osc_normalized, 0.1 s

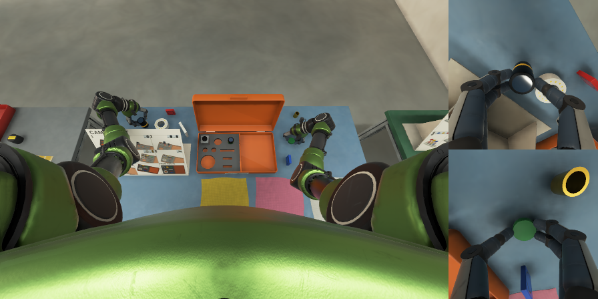R 506 -397 22, 0 -2 -100, -25 -97 2, 32, tips 0 -24 144, 12 25 146, -12 25 146. L 601 479 88, 0 0 -100, 64 -77 1, 34, tips 0 25 145, 12 -25 146, -12 -26 147. Base. Head 0 69. Camera 92 1 939, 36 0 -93, 0 -100 0

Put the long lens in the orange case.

[-0.012, 0.007, 0.033, 0.000, 0.000, 0.000, 0.73, 0.000, 0.000, 0.000, 0.000, 0.000, 0.000, 0.000, 0.000, 0.000, -0.022, -0.105, 0.056, 0.000, -0.002, -0.060, 0.69, 0.000, 0.000, 0.000, 0.000, 0.000, 0.000, 0.000, 0.000, 0.000, 0.000, 0.000, 0.000, 0.000, 0.000]
